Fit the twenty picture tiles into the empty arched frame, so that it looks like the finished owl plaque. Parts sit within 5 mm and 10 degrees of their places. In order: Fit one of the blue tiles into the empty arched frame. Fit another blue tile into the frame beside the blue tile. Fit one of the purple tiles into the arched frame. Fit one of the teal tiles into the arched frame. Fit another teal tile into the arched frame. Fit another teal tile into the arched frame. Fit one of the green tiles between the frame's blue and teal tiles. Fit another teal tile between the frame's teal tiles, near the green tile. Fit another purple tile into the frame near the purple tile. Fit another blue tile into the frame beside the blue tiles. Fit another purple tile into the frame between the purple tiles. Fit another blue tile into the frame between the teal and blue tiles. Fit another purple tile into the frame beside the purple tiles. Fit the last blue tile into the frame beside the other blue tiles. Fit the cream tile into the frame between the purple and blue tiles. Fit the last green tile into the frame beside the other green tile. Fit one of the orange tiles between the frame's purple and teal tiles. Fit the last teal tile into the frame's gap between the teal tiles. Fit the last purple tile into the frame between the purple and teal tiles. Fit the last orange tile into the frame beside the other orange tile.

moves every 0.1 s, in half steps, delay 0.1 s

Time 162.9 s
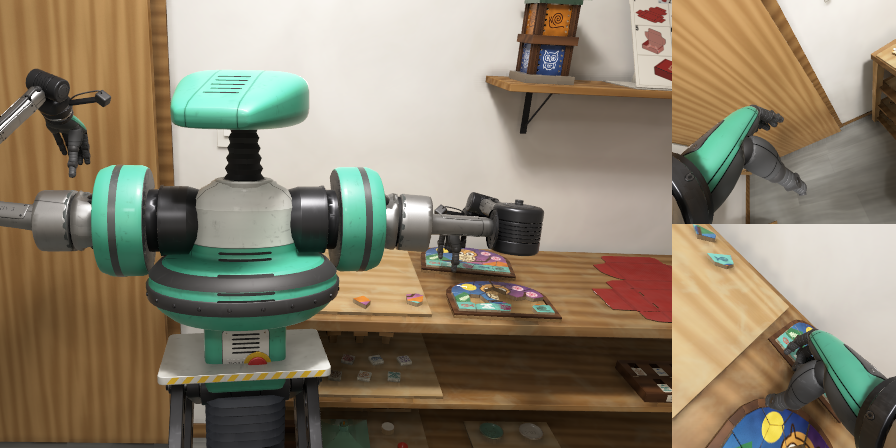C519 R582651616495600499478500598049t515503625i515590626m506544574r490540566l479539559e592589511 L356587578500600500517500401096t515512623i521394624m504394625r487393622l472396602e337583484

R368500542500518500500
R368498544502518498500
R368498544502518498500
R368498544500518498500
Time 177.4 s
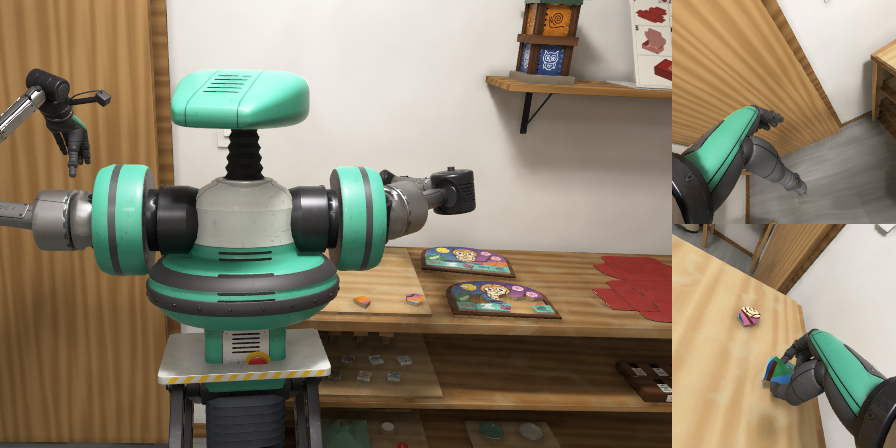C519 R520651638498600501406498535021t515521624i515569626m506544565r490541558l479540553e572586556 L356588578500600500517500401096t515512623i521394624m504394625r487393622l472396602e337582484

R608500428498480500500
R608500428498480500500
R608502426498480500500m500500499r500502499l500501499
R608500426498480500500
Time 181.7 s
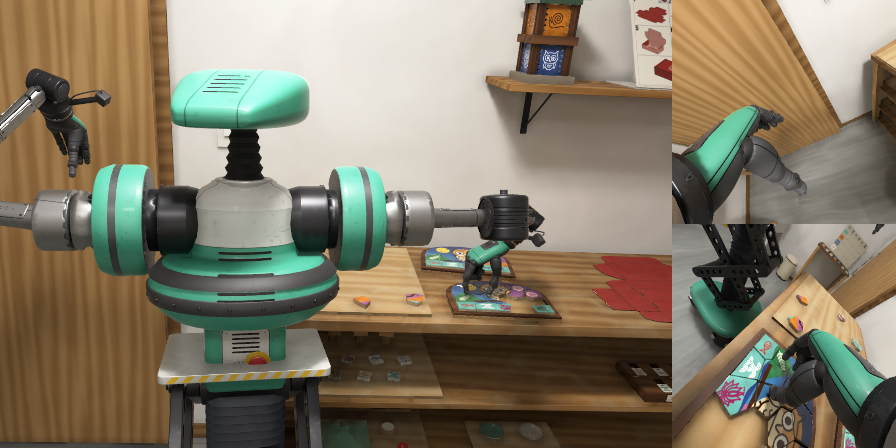C519 R600657585495600497401495485029t515517624i515577626m506544572r490541564l479540556e590589524 L356587578500600500517500401096t515512623i521394624m504394625r487393622l472396602e337582484

R500496500r500500502
Rl500500502
hold
hold
R486492499500498500500t500495500i500505500l501499501
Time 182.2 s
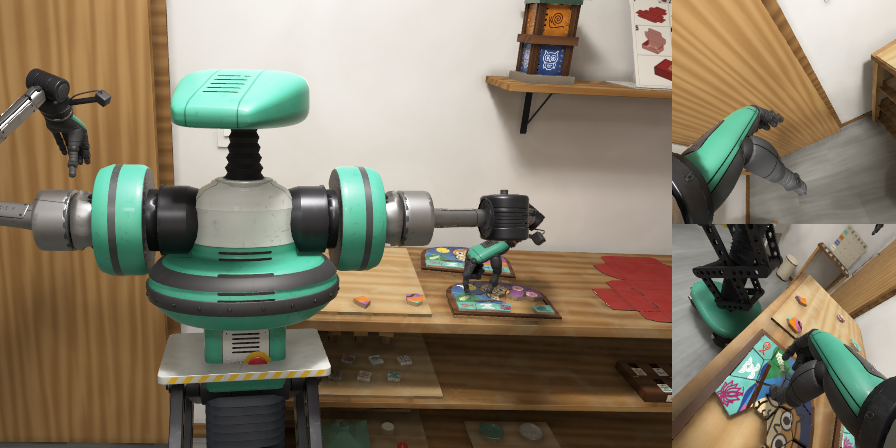C519 R600656585495600497401495485029t515517624i515577626m506544574r490541566l478540559e590588524 L356587578500600500517500401096t515512623i521394624m504394625r487393622l472396602e337582484

R468484496500494500500t500492500i500507500
R431476492502488500500
R397476486502480500500
R373482483502476500500t500499500
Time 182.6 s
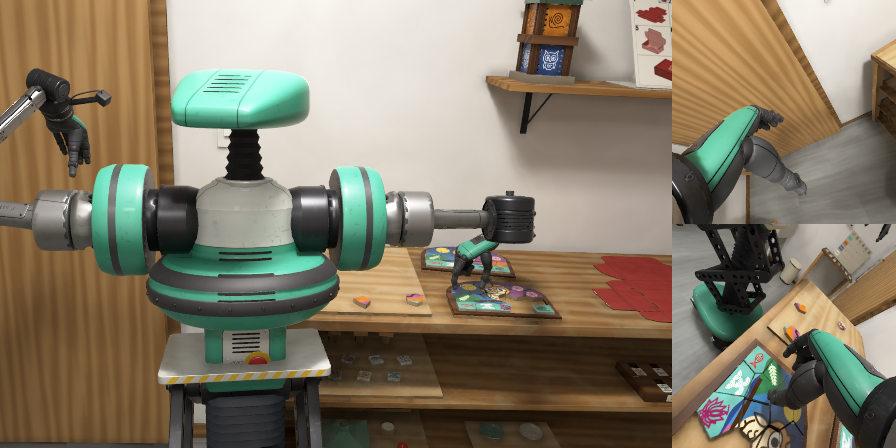C519 R591653583496600497402495479039t515510624i515584626m506544574r490541566l479539560e591588519 L356587578500600500517500401096t515512623i521394624m504394625r487393622l472396602e337582484

R365490482502474500500
R361496482502474502500
R361500482500472502500
R361504482500472502500
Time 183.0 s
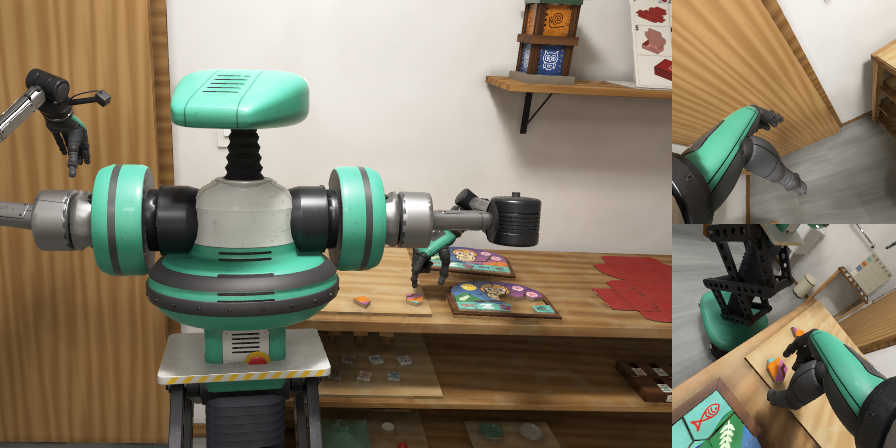C519 R564651580497600498408497461040t515509624i515584626m506544574r490541566l479539560e592587514 L356587578500600500517500401096t515512623i521394624m504394625r487393622l472396602e337582484

R363508482502474502500
R373514483502476502500
R387518484500478502500
R415520489500482502500
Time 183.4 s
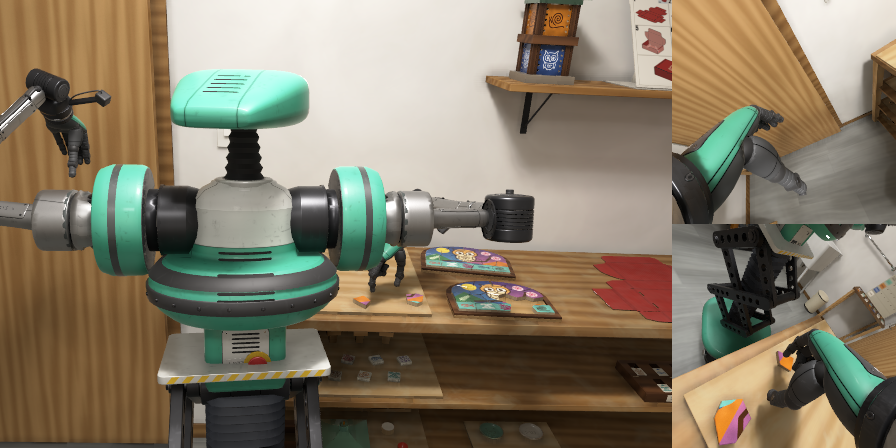C519 R537653576498600499417498445040t515509624i515584626m506544574r490541566l479539560e591587520 L356587578500600500517500401096t515512623i521394624m504394625r487393622l472396602e337582484

R446520493500488502500
R474514495
R490510499
hold
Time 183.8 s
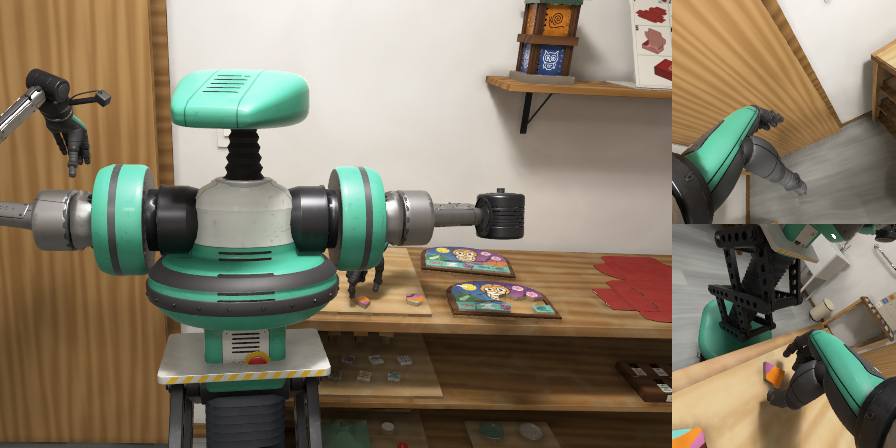C519 R527657574498600498421497439040t515509624i515584626m506544574r490541566l479539560e589589527 L356588578500600500517500401096t515512623i521394624m504394625r487393622l472396602e337582484

hold
hold
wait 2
R502518500502498498500t500506500i500496500
R502532500t500512500i500490500
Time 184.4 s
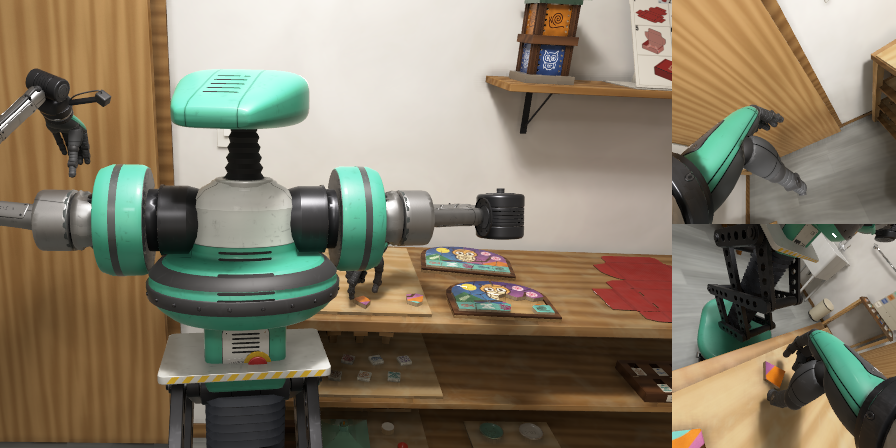C519 R527657575497600498421497439040t515509624i515584626m506544574r490541566l479539560e589589527 L356587578500600500517500401096t515512623i521394624m504394625r487393622l472396602e337582484

R500528500t500512500i500489500
R500512502t500510500i500488500
Rt500509500i501487500
Rt500509500i500493500
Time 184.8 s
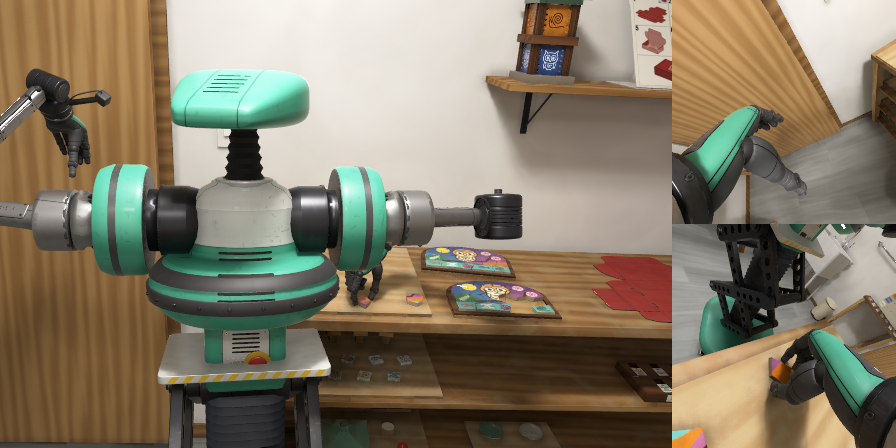C519 R527662575498600499421498438020t515523624i515571626m506544574r490541566l479539560e589590528 L356588578500600500517500401096t515512623i521394624m504394625r487393622l472396602e337582484

Rt500505500i500495499
R500498498t500502499i500494498m500500499l500500499
R500484498t501505498i502489497m500500497r500500497l500500497
R500468500t501506498l501500497
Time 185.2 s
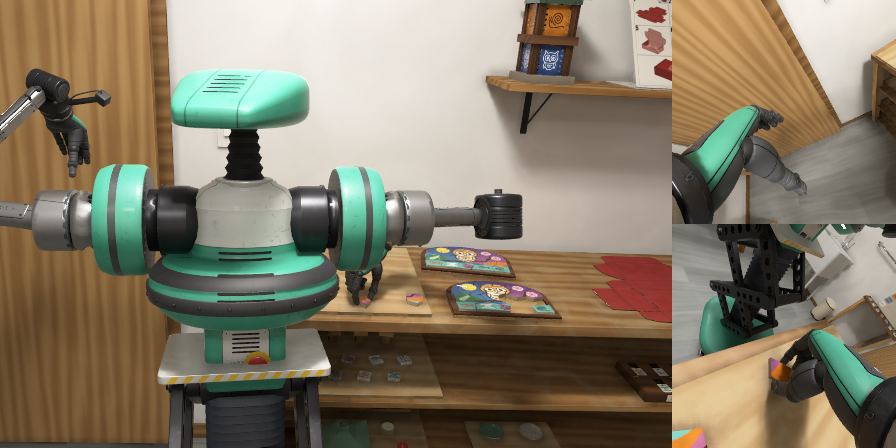C519 R527662575498600499421498438016t515524625i515566626m507544574r490541566l479539559e589590528 L356588578500600500517500401096t515512623i521394624m504394625r487393622l472396602e337582484

R508452502500508500500t501510498m500500497r500500497
R520446503500520500500m500500497r500500497l501501497
R544460504500542500500i500492498m500500497
R564480504498562498500m500500497r500500497l500500498e515494415 Le500498500
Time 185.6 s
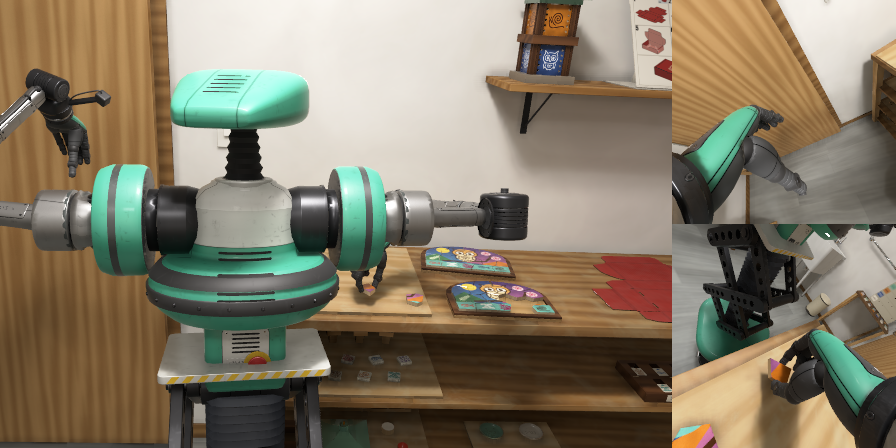C519 R530652575498600500416498446016t515524624i516565625m507544569r490541562l479539555e590588524 L356588578500600500517500401096t515512623i521394624m504394625r487393622l472396602e337582484

R580494505498576498500m500500497r500500497l500500498e513500403
R585496507500580500500
R586500505500582498500i501491498m500500497r500501497l500501498
R584500505500582498500
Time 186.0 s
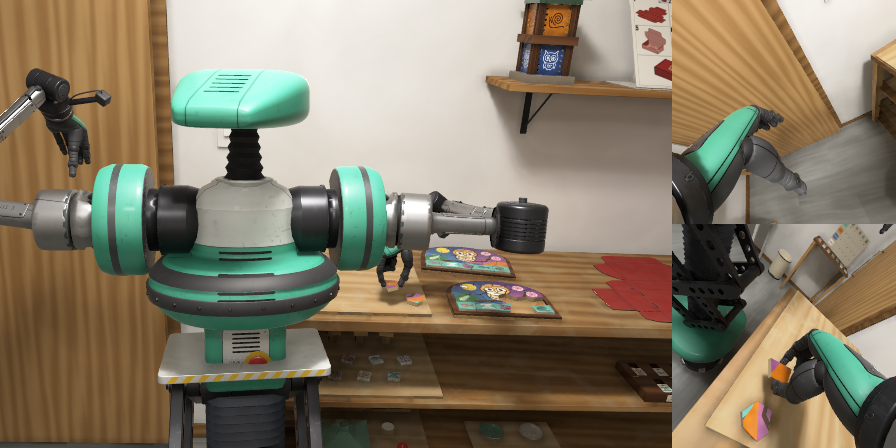C519 R546651577498600499400498497016t515524624i515565625m507544566r490540559l479540553e593587506 L356587578500600500517500401096t515512623i521394624m504394625r487393622l472396602e337582484

R584498505500582498500
R584498505500582498500m500501498r499501499l500501499
R584498505500582498500e484492435
R585498507500582498500e483490441
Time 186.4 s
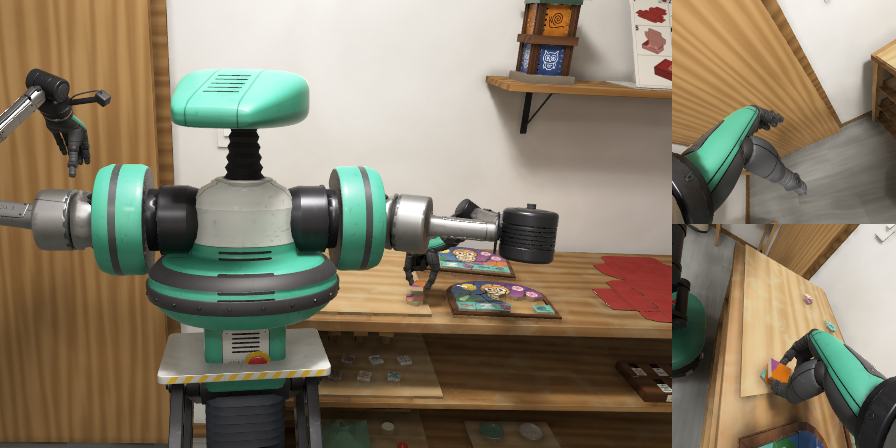C519 R563651578499600499415500553016t515524624i515565626m507545563r490542557l478541552e591585489 L356588578500600500517500401096t515512623i521394624m504394625r487393622l472396602e337582484

R585498507500582498500
R584500505500580498500r500501499
R583498507502580498500
R582498505502582498500
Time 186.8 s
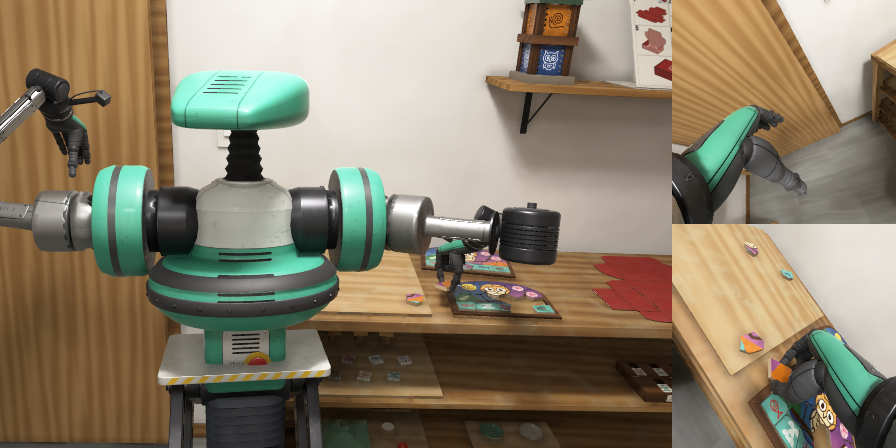C519 R581651579499600499458501591016t515524624i515565626m507545563r490542556l478541551e588581479 L356587578500600500517500401096t515512623i521394624m504394625r487393622l472396602e337583484

R582498505500582498500e494456498
R583500507500582498500e499462510
R583500509502582498500e503472518
R583500507500582496500e505486520
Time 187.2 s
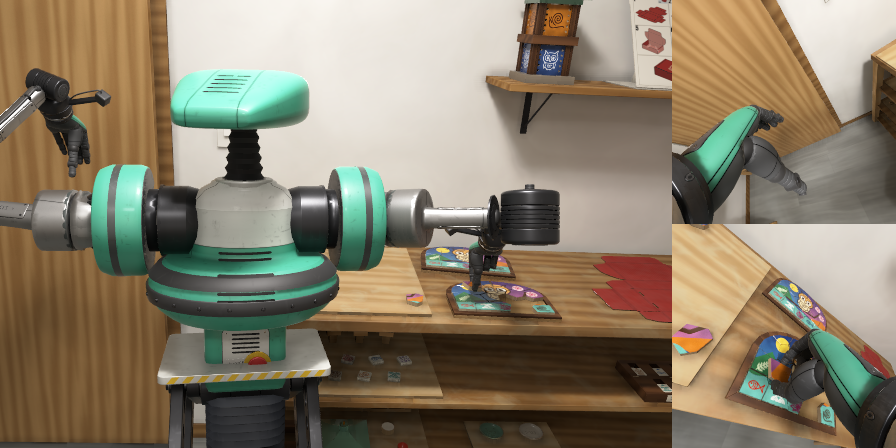C519 R598651581500600499516501599016t515524624i515565626m507545563r490543556l478541551e586573478 L356587578500600500517500401096t515512623i521394624m504394625r487393622l472396602e337582484

R583500507500582496500e512510527
R583500509500582498500
R585498509502582498500
R585502507500582496500
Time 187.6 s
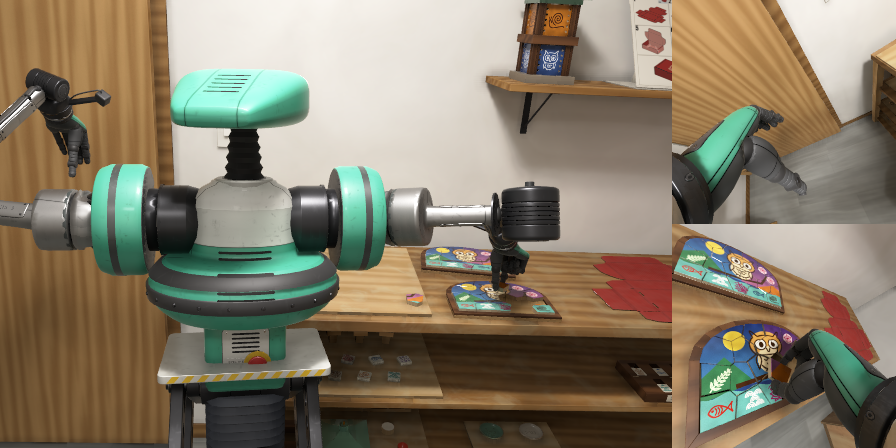C519 R615651582500600500567500574016t515524624i515565626m507545563r490543556l478541551e588573483 L356587578500600500517500401096t515512623i521394624m504394625r487393622l472396602e337582484

R585504509500584496500
R583508509500582496500
R577516508500576498500
R568522506500568498500
